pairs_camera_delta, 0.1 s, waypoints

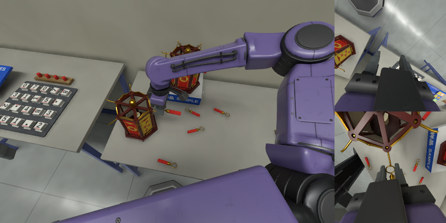R -24 -10 591, 0 54 84, 25 -81 52, 26. L -474 125 384, 0 54 84, -97 20 -13, 56. Base. Head -14 57. Camera 714, 0 -54 -84

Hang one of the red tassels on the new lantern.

R: position x=-3 y=+10 z=+19 rotation rx=+0.1 ry=+0.0 rz=-0.2 grip=-3 | L: position x=+0 y=+0 z=+0 rotation rx=-0.1 ry=-0.6 rz=-0.4 | base forward=+0 left=+0 turn_left=+0.0 | head pan=+0.1 tilt=+0.0
